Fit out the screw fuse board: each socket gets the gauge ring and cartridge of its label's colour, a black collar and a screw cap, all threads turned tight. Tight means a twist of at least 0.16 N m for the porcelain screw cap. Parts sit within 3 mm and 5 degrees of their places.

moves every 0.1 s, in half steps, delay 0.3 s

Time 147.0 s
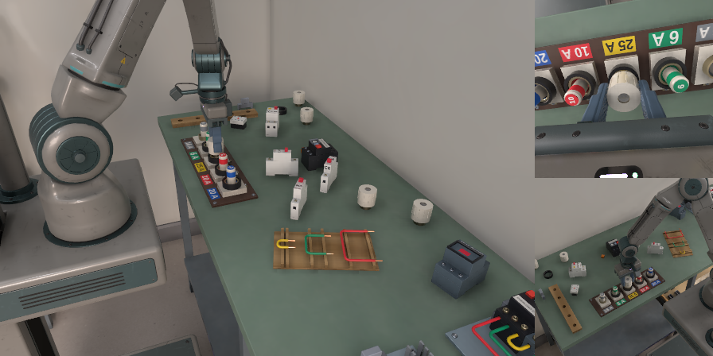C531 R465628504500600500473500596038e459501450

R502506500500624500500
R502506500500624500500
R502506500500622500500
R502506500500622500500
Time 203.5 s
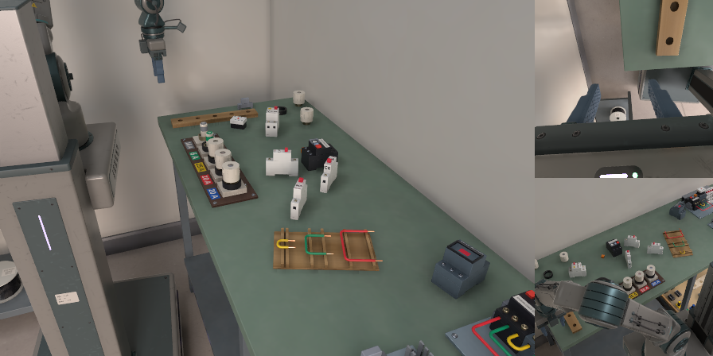C531 R414610590500600500536500407062e356501548

R614500506e575534538
R615500508e576538534
R615500508501502498500
R614500506
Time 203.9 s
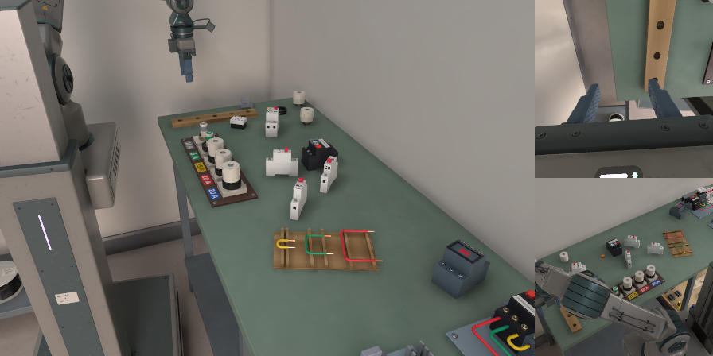C531 R437610591499600499537500407062e369507558

R612498506
R612498506
R615500508
R613500508e592562505
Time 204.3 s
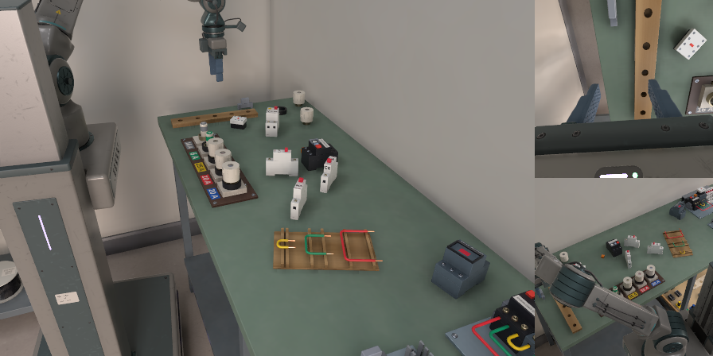C531 R460610593500600500536500407062e385515564

R614500506e594568498
R612502506e600572489
R606516506e602578480
R594532507e597584477
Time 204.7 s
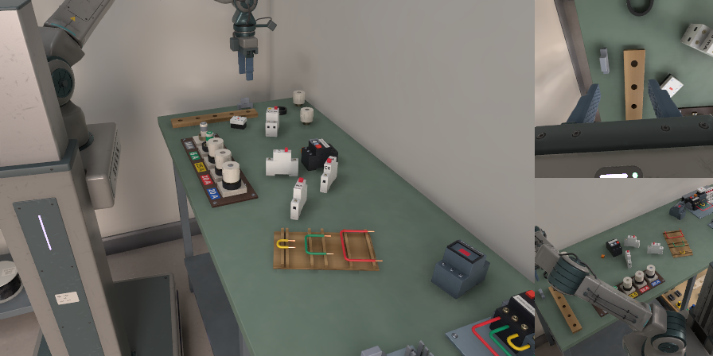C531 R484610594500600499536499407062e404526566

R563544506
R530544503
R507528503
R500510502
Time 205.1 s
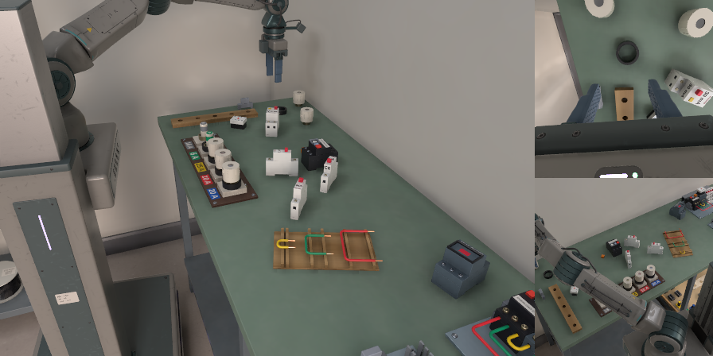C531 R506613595500600499536499407062e425543562

hold
hold
hold
hold
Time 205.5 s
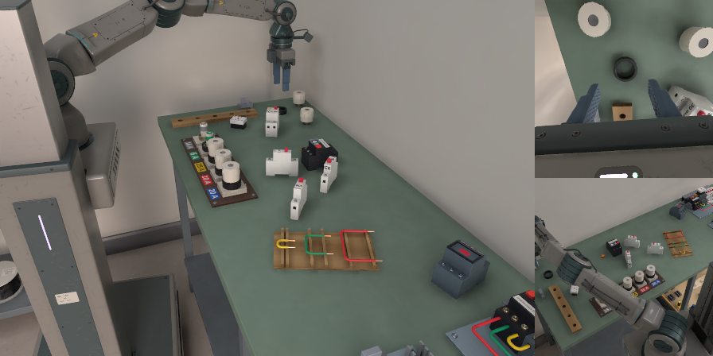C531 R510620595500600500536500407062e429549561

R499518496
R499536494
R497556495
R497562497
R498556499
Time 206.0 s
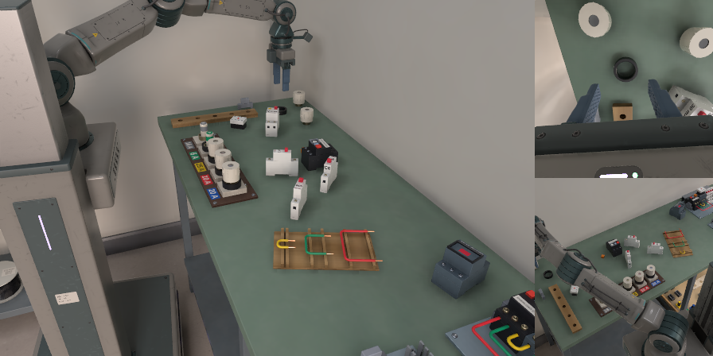C531 R510621595500600500536500407062e429549562

R500538500
R502518500
hold
hold
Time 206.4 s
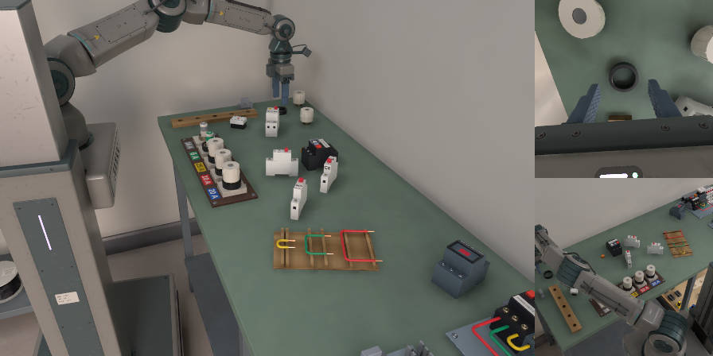C531 R509632594500600500536500407062e429553563

hold
R498514500
R498528500
R498532500
R500524500
